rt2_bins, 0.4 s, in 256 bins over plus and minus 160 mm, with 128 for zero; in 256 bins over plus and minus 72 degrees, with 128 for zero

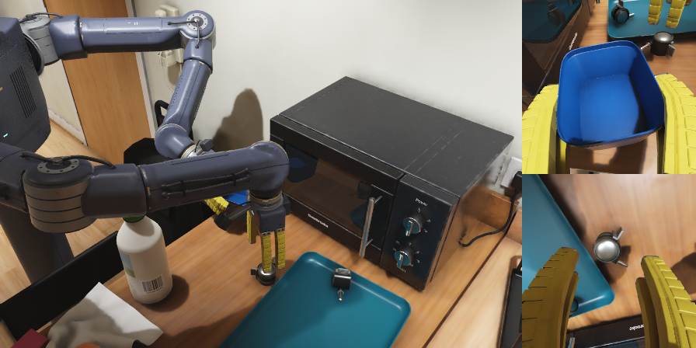R 752 -188 1006, 0 0 -100, -50 87 0, 68. L 655 -10 995, 83 -38 -40, -42 -91 0, 90. Camera 861 -839 1738, -14 78 -62, 99 17 -1

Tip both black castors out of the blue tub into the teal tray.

0 130 128 114 128 128 128 98 128 128 128 128 128 128 57
